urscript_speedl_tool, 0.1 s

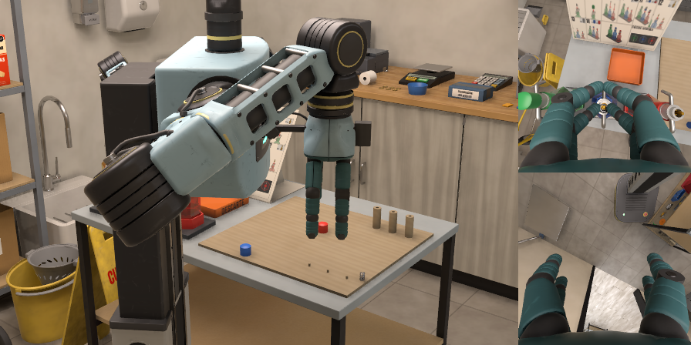R 89 377 921, 0 100 0, 11 0 99, 112, tips 19 -66 131, 19 66 131, -19 66 131, -19 -66 131. L -317 553 2001, 28 82 50, 87 1 -49, 0, tips 18 5 131, 19 -8 131, -19 -13 131, -19 11 131. Base. Camera 839, 0 33 94, 100 1 0

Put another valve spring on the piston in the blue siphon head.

speedl(in_tool([0.000, 0.000, 0.000, 0.00, 0.00, 0.00]), a=5) # right
rq_move(0) # right
set_thumb([0.000, 0.000, 0.000]) # right
set_index([0.000, 0.000, 0.000]) # right
set_middle([0.000, 0.000, 0.000]) # right
set_ring([0.000, 0.000, 0.000]) # right
speedl(in_tool([-0.001, 0.000, 0.003, 0.00, 0.00, 0.00]), a=5) # left
rq_move(255) # left
set_thumb([0.000, 0.000, 0.000]) # left
set_index([0.000, 0.000, 0.000]) # left
set_middle([0.000, 0.000, 0.000]) # left
set_ring([0.000, 0.000, 0.000]) # left
set_base([0.000, 0.000, 0.00])
